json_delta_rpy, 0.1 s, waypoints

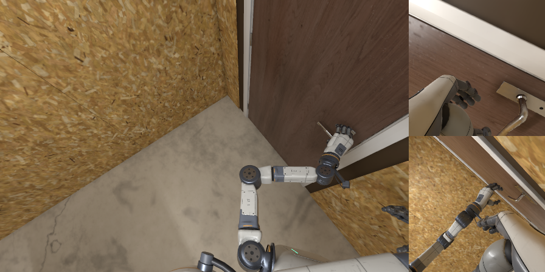R 240 -236 1205, -19 98 -5, 98 18 -4, 96, tips 15 -12 123, 21 106 124, 4 106 125, -13 107 122, -28 104 102. L 568 -97 1111, 71 3 -70, -59 58 -57, 46, tips 15 -16 125, 21 -77 125, 4 -78 125, -12 -78 122, -27 -80 109. Camera 170 227 2007, 32 24 -92, 23 -96 -17

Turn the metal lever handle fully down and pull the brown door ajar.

{"right": {"position": {"x": -0.1, "y": 0.0, "z": -14.5}, "thumb": {"thumb_x": 0.0, "thumb_y": 0.1, "thumb_z": 0.0}, "index": {"index_x": 0.0, "index_y": -0.1, "index_z": 0.0}, "ring": {"ring_x": 0.0, "ring_y": -0.1, "ring_z": 0.0}}, "left": {"position": {"x": -0.4, "y": 0.7, "z": -14.5}, "rotation": {"roll": -0.1, "pitch": 0.0, "yaw": 0.0}, "thumb": {"thumb_x": -0.4, "thumb_y": -0.7, "thumb_z": -0.9}, "index": {"index_x": 0.0, "index_y": 0.2, "index_z": 0.0}, "middle": {"middle_x": 0.0, "middle_y": -0.7, "middle_z": 0.1}, "ring": {"ring_x": 0.0, "ring_y": 0.9, "ring_z": 0.0}, "little": {"little_x": 0.1, "little_y": 0.1, "little_z": 0.0}}}
